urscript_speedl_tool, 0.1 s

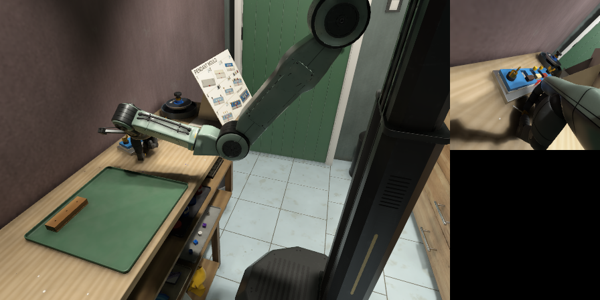R -323 587 885, 0 100 0, 7 0 100, 0, tips 22 41 128, 24 68 131, 8 53 81, -13 50 72. Base. Camera 585, -1 54 84, 100 2 0

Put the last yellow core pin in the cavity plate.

speedl(in_tool([-0.002, -0.002, -0.035, 0.00, 0.00, 0.00]), a=5)
rq_move(254)
set_thumb([0.000, 0.000, 0.000])
set_index([0.000, 0.000, 0.000])
set_middle([0.000, 0.000, 0.000])
set_ring([0.000, 0.000, 0.000])
set_base([0.000, 0.000, 0.00])
